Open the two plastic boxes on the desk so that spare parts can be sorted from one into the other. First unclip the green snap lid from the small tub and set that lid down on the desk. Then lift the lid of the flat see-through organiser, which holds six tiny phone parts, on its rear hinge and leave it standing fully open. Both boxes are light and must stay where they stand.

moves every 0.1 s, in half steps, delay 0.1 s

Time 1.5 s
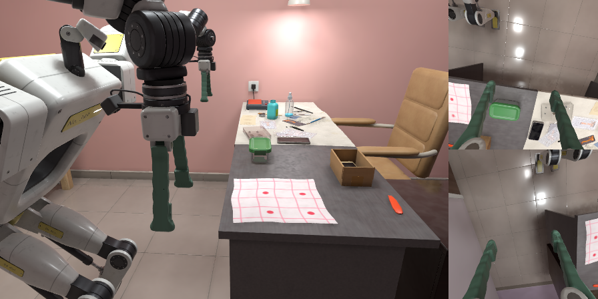C520 R482568362500600500508500600124e411477340 L479568599500600500509500600124e407478610

hold
R500506500 L500506500
R502520500e502516502 L502518500e506524507
R502536500e504532501 L502536500e508546510
R502550500500500502500e505544497 L502550500500500502500e509558512
R502552500e505546495 L502554500e509558512
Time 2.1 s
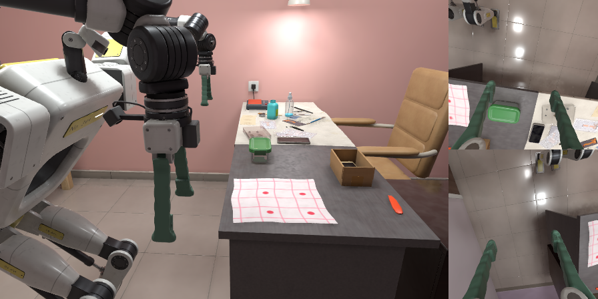C520 R482573362500600500509500600124e412481340 L480573599500600500508500600124e408483611

R500550500e505546493 L500550500e507556511
R500542500e501542496 L500540500e502552508
R500538500e501542496 L500538500e501550506
R500538500e501542496 L500540500e501550506
R500538500e499542496 L500538500e501550506
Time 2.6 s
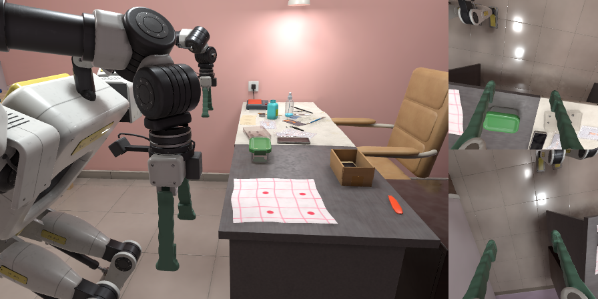C520 R482586362500600500508500600124e413493338 L480586599499600500508500600124e409498614

R498536500e498540498 L498536500e499550504
R498528500e494538501 L498528500500500500500e496546501
R498512500500500498500e492524502 L498514500e496530501
R498500500 L498502500
L498498500500500500500
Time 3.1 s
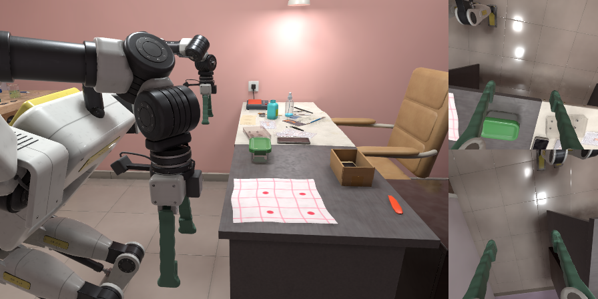C520 R482593362501600500508500600124e412503338 L480593599500600500508500600124e409510615

hold
hold
R500506502511504495500 L508502500496514501500e500490492
R499506506522510489500 L514500499492528500500e500478480
R497508507533514484500e440558425 L518496496490542500500e503466467
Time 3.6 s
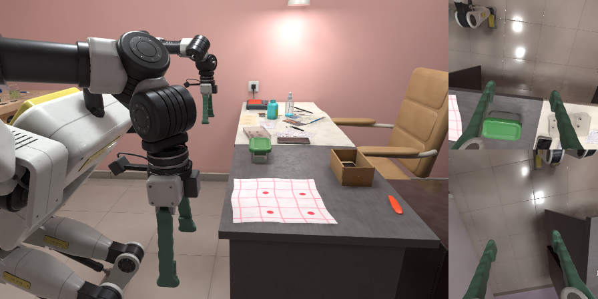C520 R482593363503600505511494599124e410504335 L481593599499600498516502599124e409509614

R498510509541516481500e429582411 L520496498487552499500e512472471
R498510511543516480500 L522498499487554499500
R498508511541516481500 L520500500488550501500
R500506510539516481500 L520500498488546501500
R500506508535514482500 L518498498490544500500e531500491
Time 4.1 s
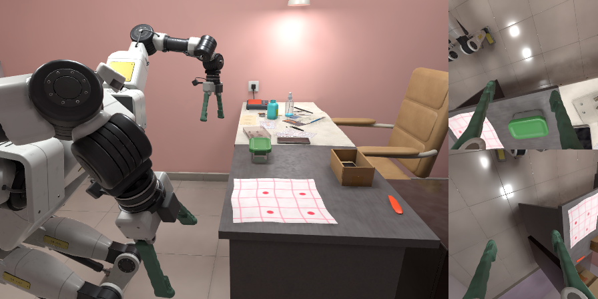C520 R481595365523589538520457588124e393527313 L486592599495599487558513581124e413503608

R500506508533512484500 L514498499490540500500e528500490
R500504508531512485500 L514500499490538500500
R502504508529512485500 L514500499492538500500
R502504508530510487500 L514500499492538500500
R500504508530510487500e494650501 L515500501490536500500
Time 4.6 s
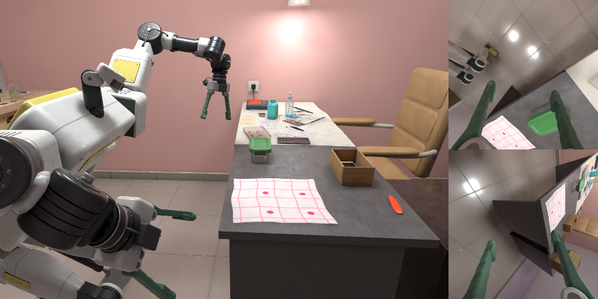C520 R481596367541570559521430568124e383564302 L490592598489598481583520552124e422502603

R500504508531512485500e483644514 L516500500489540498500e534504486
R500504508535514484500e465638526 L518500500486544493500
R500502508539516481500e449628536 L520502500484546491500
R502500510544518478500e429624549 L527500500480552486500
R502502508548520477500e413614560 L531500499478556482500
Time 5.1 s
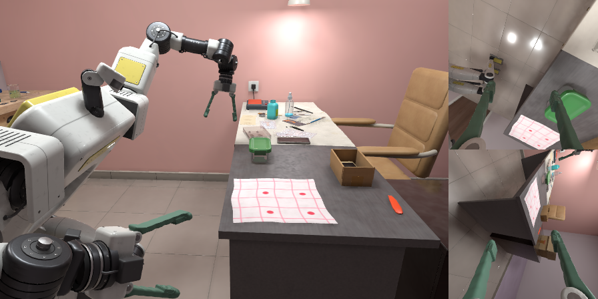C520 R481596370558540571515409539124e376603306 L495592598485595474597519512124e431502598

R500500508550520477500e409596569 L531502499477554480500
R501500514546518477500e422588575 L528502498475554481500
R508506543531510485500e466570557 L526504498475554481500
R517512574515502493500 L529506500475554481500
R524508597503496497500 L529506500475556479500
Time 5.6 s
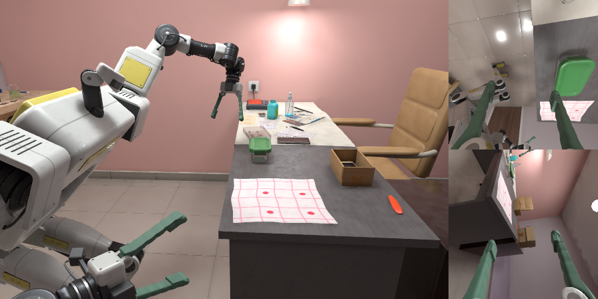C520 R483597377572502570502400502124e358627323 L503592598483590460591499459124e440504595

R529502604500494500500 L527506500475556479500
R532496606498494500500 L526504498476554475500
R532498606498494500500 L527506500475550471500
R530498606498494500500 L527508500476546466500
R529498604498494502500e604518508 L527510500476544464500
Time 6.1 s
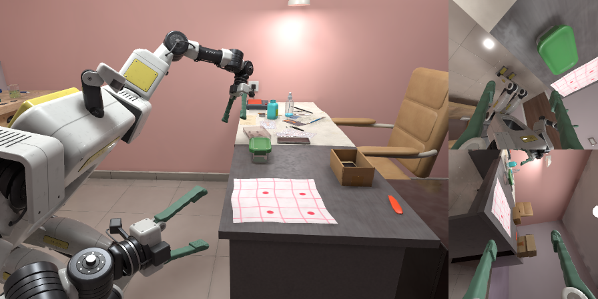C520 R491597404568502573501400501124e374631321 L510594598480584450556468424124e448510596

R531498602498494502500e612524522 L528508498475542462500
R533498601496494501500 L528510498475542462500
R532500599496494501500e611518537 L527510500475542462500
R530500600496494501500e609518547 L527512500475542462500
R531502602496494501500e608522562 L531512499475542461500
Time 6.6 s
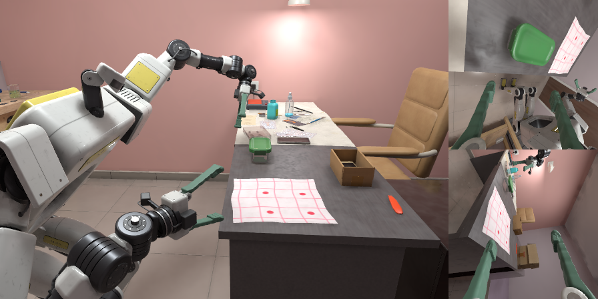C520 R499596432564503576502400502124e403637328 L517596597485578439506439421124e448519604

R532502606498494502500 L531514499475542461500
R534504607498492502500 L531516499476542458500
R534502607496492501500 L529516500480538455500
R532504606496494501500 L527514500481536451500
R532504606496494501500 L526512498482534449500
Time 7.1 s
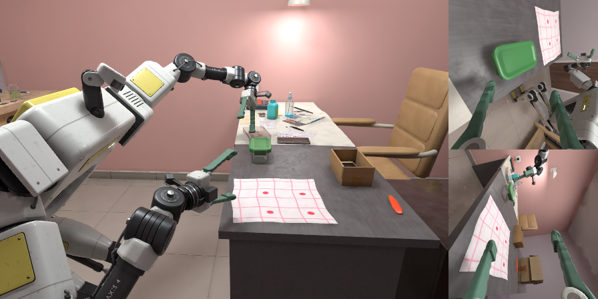C520 R508596461559504580503400503124e429644349 L526600597487570429452433443124e452534611

R534506605496494501500 L527514500484530446500
R534506605498494500500 L527514500484530446500
R532506606498494500500 L527514500484530446500
R534508605496494501500 L526514498484532446500
R534510605496494501500 L527514500484532446500
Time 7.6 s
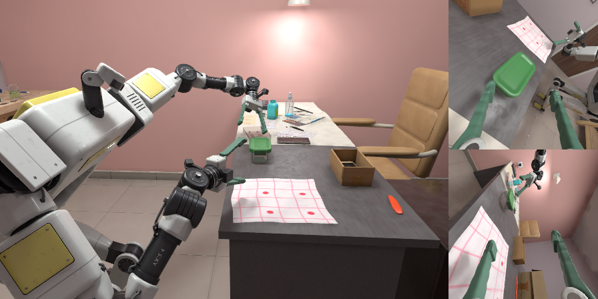C520 R516597489555505584503400504124e444645374 L533604597498563422412462472124e452546617

R534510605498496500500e533484583 L527516500484530448500
R534508605498496500500 L522514499486524456500
R533508603498494500500 L516510498491518467500
R531508604498494500500 L508504498494510483500
R533510603498494500500e528466578 L504502499
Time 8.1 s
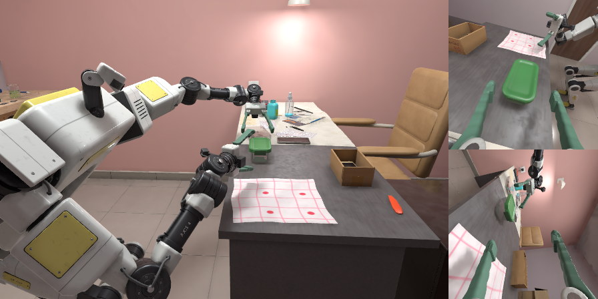C520 R525598518550507587504400506124e453641397 L538607597502554416400499497124e457561617

R533508603496494501500e529458574
R534510599496496501500e524456572 L500500500500500500500
R527508584498496500500e518462562
R520506561e512470546
R513504532
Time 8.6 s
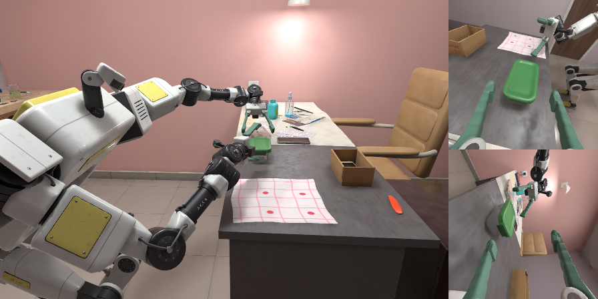C520 R532600543545508589504400507124e459631417 L539607597502553415400500498124e457563617

R507504511
hold
hold
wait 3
R502500498
hold
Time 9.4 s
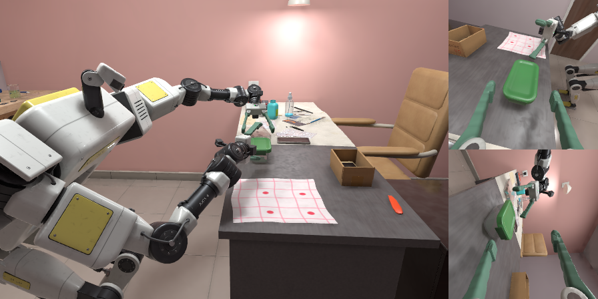C520 R534600546545509589504400508124e460629421 L538607597502553415400500498124e457563617

hold
R502510516 L503514493494500499491
R503520532 L505528487487500499500
R503526542e504486520 L506540482482500500500
R505524542e511478514 L505542478480500500500
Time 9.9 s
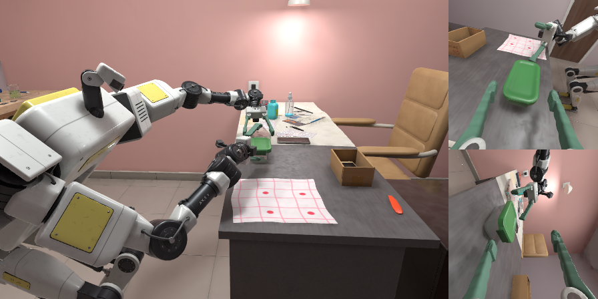C520 R534603550545509589504400508124e459628423 L539611595502548412400500498115e458566617

R503516534500500500500e508480517 L503542477
R502510526e502486518 L503538477496500499500
R501504522e503486516 L501534477
R502502520e505486513 L499534478
R501500512e504490507 L500532480
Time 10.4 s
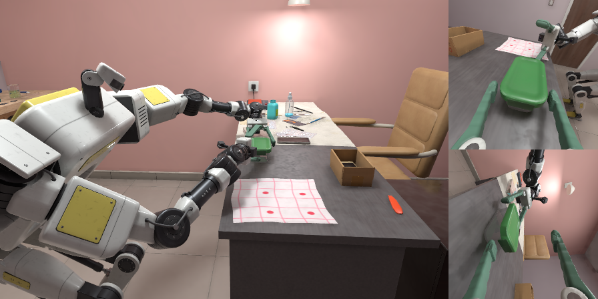C520 R535607559545509589504400508124e461623427 L540621589501541409400500498115e459575616

L498528482
L500516490
hold
hold
hold
R500500500 L500500500500500500460
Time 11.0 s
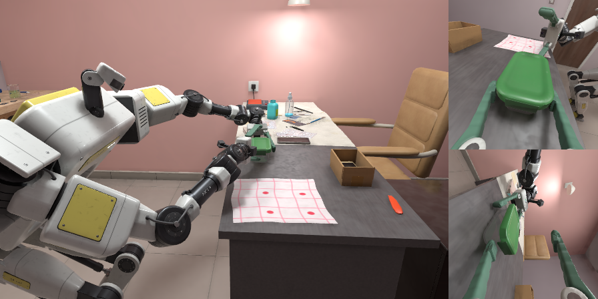C520 R535606560545509589504400508124e462622428 L540626586502541409400500498115e459576617

L500500500500500500460
L500500500500500500460
L500500500500500500460
L500500500500500500460
L500500500500500500471
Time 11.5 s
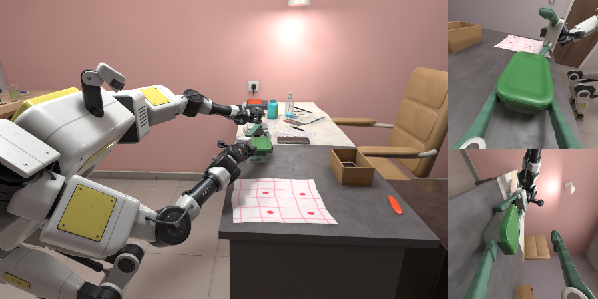C520 R535607560545509589504400508124e462622428 L540626586502541409400500498082e459576617

hold
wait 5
R500498500
R502488500
R502478500
R500476500e512486497
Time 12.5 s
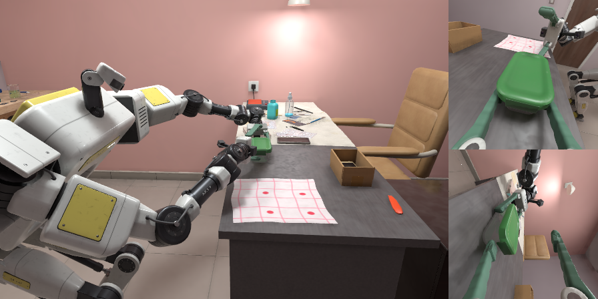C520 R535606560545509589504400508124e462622428 L540626586502541409400500498079e459576617

R500478500e513484493
R502486500e509488496
hold
hold
hold
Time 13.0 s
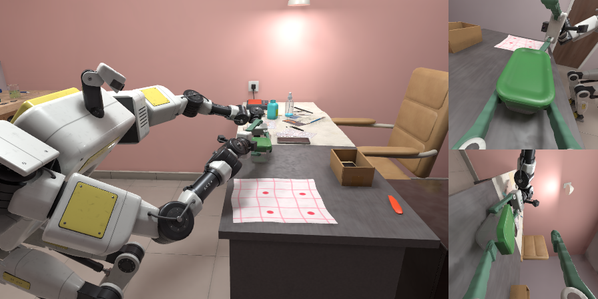C520 R535601560545509589504400508124e464619428 L540626586502540408400500498079e458576617

R500510498 L500500500502500500540
R500522498 L500500500502500500540
R499522488 L500500500500500500540
R496510474 L500500500500500500535
R490494457 L499498496500506500500
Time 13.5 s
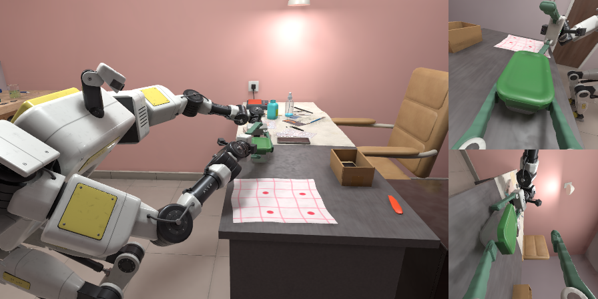C520 R535604559545509589504400508124e463621427 L540626586502541409400500498103e458576617

R483482442e504518446 L498494492502514500500
R472472428e504520434 L499494488508514500500
R462466420e499522431 L499490488516512500500
R458464421e497520433 L498486490524508499500
R460464423e498516437 L498486490530504497500
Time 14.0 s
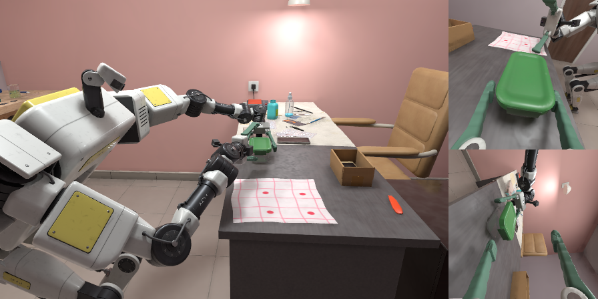C520 R529599542545509589504400508124e463627412 L540625584493546411400499507124e463574613

R463468426e499510441 L500488492530500497500
R464468430e500506445 L500486492528500498500
R468472438e499502451 L499486494530500497500
R473478453e500498461 L498486492532500497500
R482484467 L499484494532500497500
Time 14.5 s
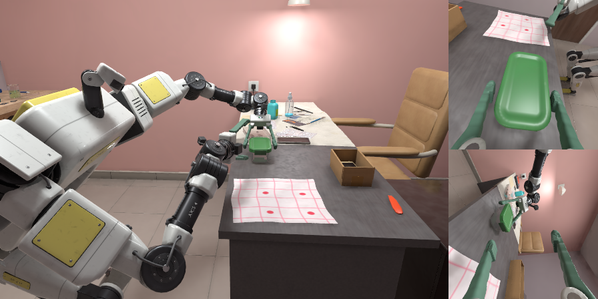C520 R519591523546509589504400508124e462630396 L539621581493568427400500509124e463552610

R493494485 L499484494532500497500
L499486496530500497500
L500490498522500499500
L500494500514500499500
hold
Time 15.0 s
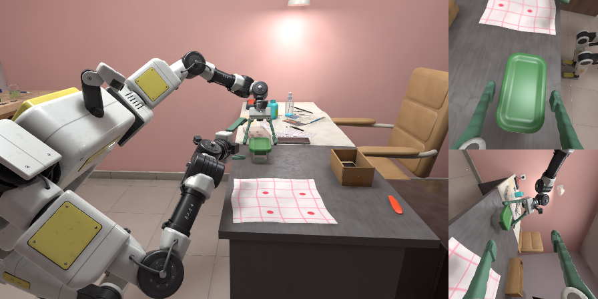C520 R517589518545509589504400508124e462630393 L539617580496585447400500508124e464529596

hold
hold
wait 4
R498498502
hold
hold
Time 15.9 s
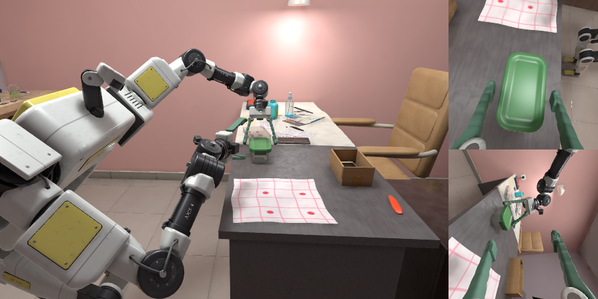C520 R517589519545509589504400508124e462630393 L539617580496586450400500508124e465527594

hold
L500500498500500502460
L500500500500500502460
L500500500500500500460
L500500500500500500466
hold
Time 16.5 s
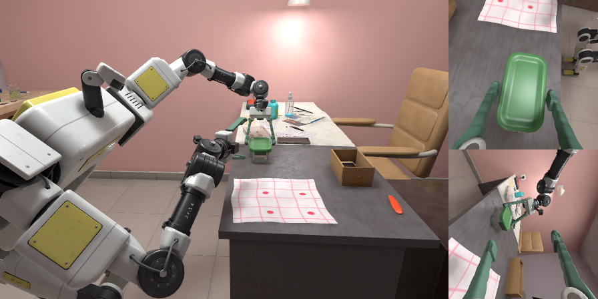C520 R517588519545509589504400508124e463629393 L539617580496586450400500508101e465528594

hold
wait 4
L500498500
L500492498
L500484498
L500476498
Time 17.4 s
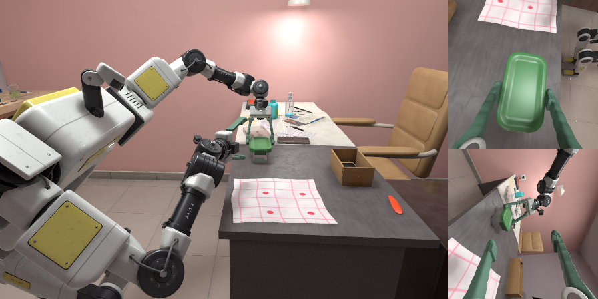C520 R517588519545509589504400508124e463629393 L539616580495586450400500508098e465527594

L500466498
L500456498
L500458500
L500476500
hold
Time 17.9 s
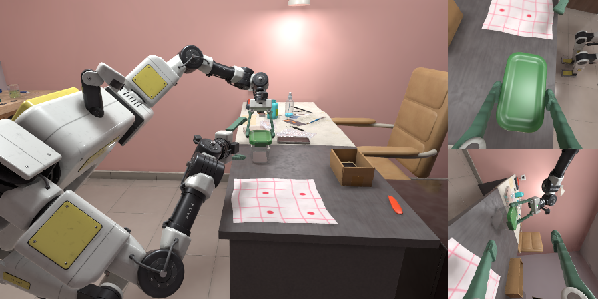C520 R517588519545509589504400508124e463629393 L539607579496587450400500508098e462524594

hold
hold
L517500504500494500500
L539500510500484500500
L561504515500476498500
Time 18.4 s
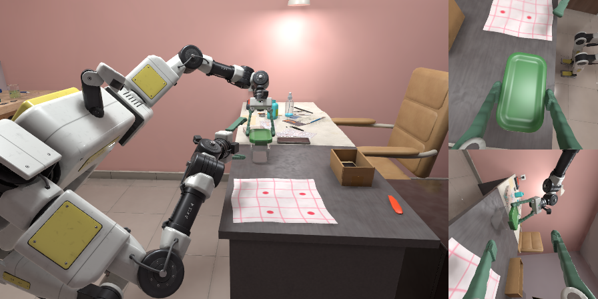C520 R517588519545509589504400508124e463629393 L540606580496586450400499507098e462525594

L574504520500470498500
L583502523502466498500
L587502522502464498500
L586502520502464498500
L580508521500464498500
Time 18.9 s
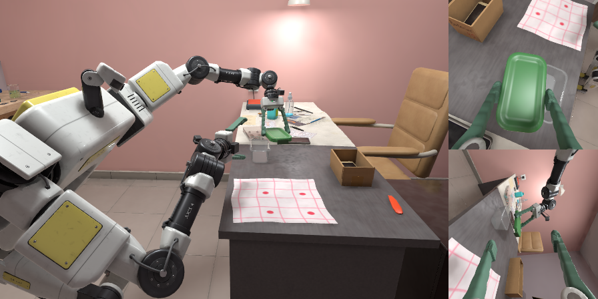C520 R517588519545509589504400508124e463629393 L560607585510587451402499480098e470537595

L567524518500470498500
L552544513502480498500
L530562508502490498500
L513572503
R500500500 L504560501
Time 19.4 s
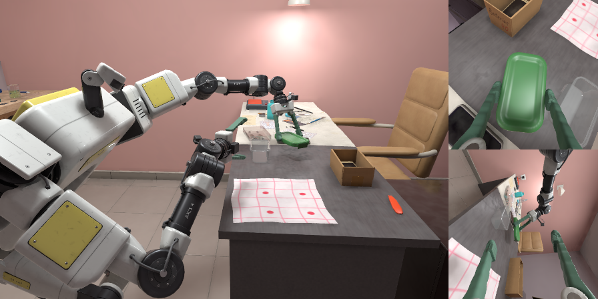C520 R517588519545509589504400508124e463629393 L575616589520587454409500459098e478553591

L502544500
L500530500
L500524500
L498514500
hold
